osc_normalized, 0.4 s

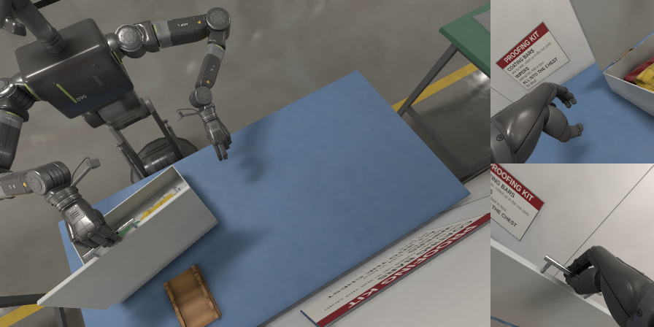R 669 -62 1286, 50 9 -86, 85 15 51, 0, tips 16 44 123, 24 50 126, 5 42 120, -10 43 56, -22 41 51. L 469 315 1037, 34 -9 -94, -94 0 -34, 42, tips 15 -18 124, 24 -76 125, 6 -75 125, -10 -40 66, -21 -39 60. Base. Camera 943 236 2019, -36 14 -92, 49 87 -6

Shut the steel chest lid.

[-0.310, -0.062, -0.075, 0.011, -0.036, -0.005, 1.00, 0.000, 0.000, 0.000, 0.000, 0.000, 0.000, 0.000, 0.000, 0.000, 0.000, 0.000, 0.000, 0.000, 0.000, 0.000, 0.000, 0.000, 0.000, 0.000, 0.000, 0.000, 0.13, 0.000, 0.000, 0.000, 0.000, 0.000, 0.000, 0.000, 0.000, 0.000, 0.000, 0.000, 0.000, 0.000, 0.000, 0.000, 0.000, 0.000, 0.000]
